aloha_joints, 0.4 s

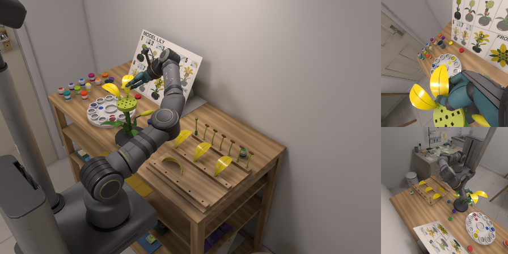R joints 6 79 98 57 139 -87 -130, 418 354 247, -88 34 -33, 47 54 -70, 0, tips 14 34 103, 18 47 104, 4 46 102. Torso joints 593. Base. Camera -238 -669 1022, 54 55 -64, 71 -70 0
[0.108, 1.386, 1.703, 0.988, 2.431, -1.513, -2.275, 0.00, 0.014, 0.034, 0.103, 0.018, 0.047, 0.104, 0.004, 0.046, 0.102, 0.593, 0.000, 0.000, 0.000]

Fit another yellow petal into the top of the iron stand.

[0.118, 1.400, 1.697, 1.006, 2.425, -1.499, -2.281, 0.00, 0.015, 0.045, 0.099, 0.017, 0.041, 0.101, 0.004, 0.042, 0.099, 0.593, 0.000, 0.000, 0.000]
